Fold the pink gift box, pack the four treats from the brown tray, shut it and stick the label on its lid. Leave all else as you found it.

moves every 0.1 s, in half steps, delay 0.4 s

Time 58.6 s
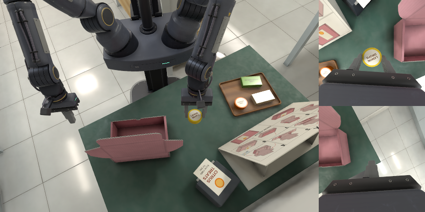C561 R397683336502597474400500492000e387571406 L517692339499597474400500506057e543575399

L397498466497494500500
L398500470499496502500
L394500472499496502500
L399500473500494500500
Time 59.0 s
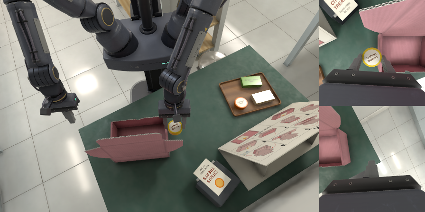C561 R397683336502597474400500492000e387571406 L496691328500597475400500500057e529580390

L394500472
L400502474499496502500
L408506478499496502500
L441520484
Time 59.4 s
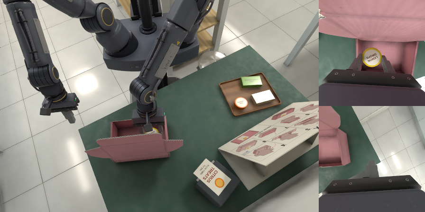C561 R397683336502597474400500492000e387571406 L470691320501597474400500496057e510589382

L475530493499498502500
L496522499
hold
hold
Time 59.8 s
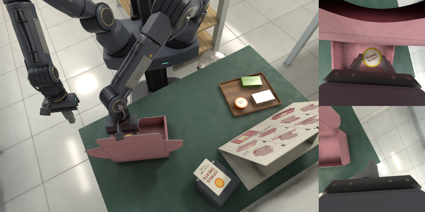C561 R397683336502597474400500492000e387571406 L451692315502597475400500493057e499597379

hold
hold
hold
L504498501
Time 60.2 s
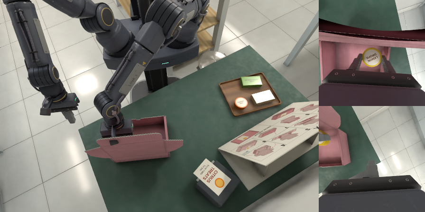C561 R397683336502597474400500492000e387571406 L448697314502597474400500492057e495601378

hold
L503496502
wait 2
L500516503
L502536501
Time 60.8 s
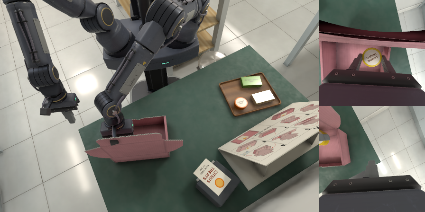C561 R397683336502597474400500492000e387571406 L448697314502597474400500492057e495601378

L502556501
L503564502
L503560502
L502550501
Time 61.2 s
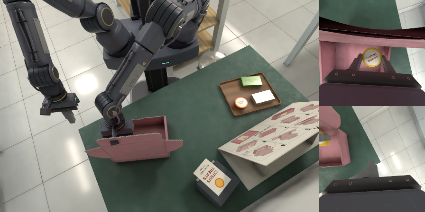C561 R397683336502597474400500492000e387571406 L448699314502597474400500492057e495602378

L502538501
L503526502500500500507
L502510501
hold
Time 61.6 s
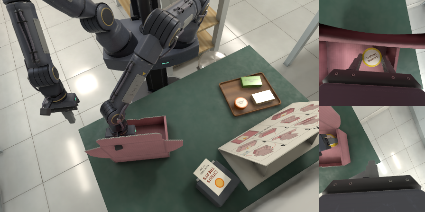C561 R397683336502597474400500492000e387571406 L448713314502597474400500492057e492610375

hold
hold
hold
L503494502
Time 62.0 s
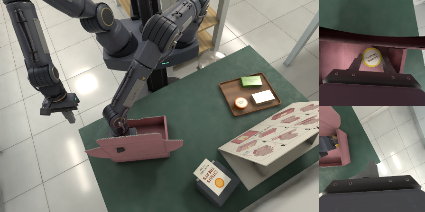C561 R397683336502597474400500492000e387571406 L448717314502597474400500492058e491613374

L502474504e510488500
L502448504e513472506
L503420505e517454514
L505404509e522444520
L527408514e537438521
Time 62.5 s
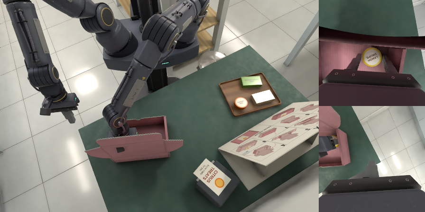C561 R397684336502597474400500492000e387571406 L448716314502597474400500492064e491613374

L555426521500498500503e549436521
L583454525e561440520
L598480527500498500505e565450518
L604496529501498498500e565460518
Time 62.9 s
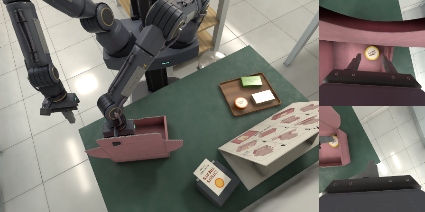C561 R397684336502597474400500492000e387571406 L449699315502597474400499492064e495603377

L604498529501496498504e563466520
L603498528
L607498529500498500500
L608498532500498500500
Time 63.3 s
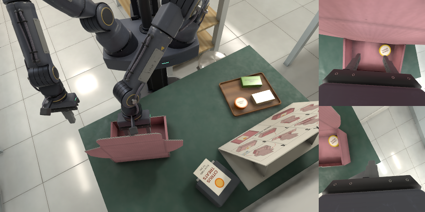C561 R397683336502597474400500492000e387571406 L467691320502597474400499490069e507590382

L602500532500496500503
L601502534
L603506538500496500500
L600508541500496500500
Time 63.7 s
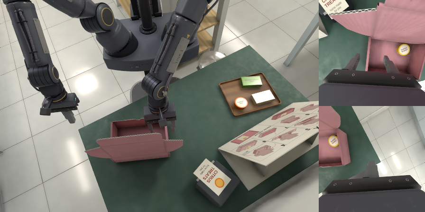C561 R397683336502597474400500492000e387571406 L489691326503597474401500489072e521582387

L600510544501496498500
L595514548501496498500
L597516552500494500500
L594516552500494500500
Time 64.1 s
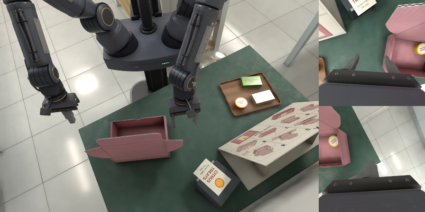C561 R397683336502597474400500492000e387571406 L511692333503596474401499486075e534577393

L594518552500494500500
L594520552
L594520552500496500500
L593518553500494500500
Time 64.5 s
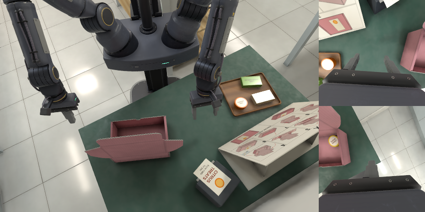C561 R397683336502597474400500492000e387571406 L534696345504597474402500482075e546574402

L590518554500494500500
L591518552501494498500
L585518547
L567514538498496499500
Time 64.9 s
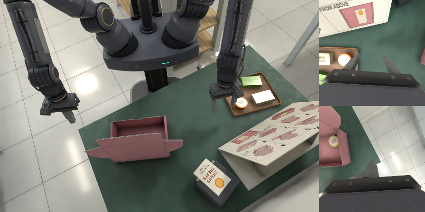C561 R398683336502597474400500492000e387571406 L554700356505597475402499479075e556575408

L544508528
L522502515500498500500
L506500505
hold
